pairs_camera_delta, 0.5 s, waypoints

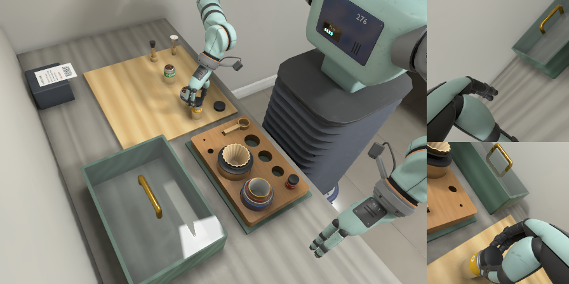R -50 -129 960, -8 61 79, -69 54 -49, 27, tips 13 19 104, 20 58 106, 5 59 105. L 224 170 560, -8 61 79, 85 -38 37, 81, tips 13 10 103, 18 -89 104, 3 -89 105. Base. Camera 1529, 8 -61 -79

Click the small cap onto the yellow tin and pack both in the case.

R: position x=-1 y=+7 z=+9 rotation rx=+0.2 ry=+0.0 rz=+0.0 grip=-15 thumb thumb_x=+1 thumb_y=+26 thumb_z=-9 index index_x=-2 index_y=-15 index_z=-4 middle middle_x=+0 middle_y=-13 middle_z=-4 | L: position x=+0 y=+0 z=+0 rotation rx=-0.1 ry=+0.0 rz=+0.0 | base forward=+0 left=+0 turn_left=+0.0
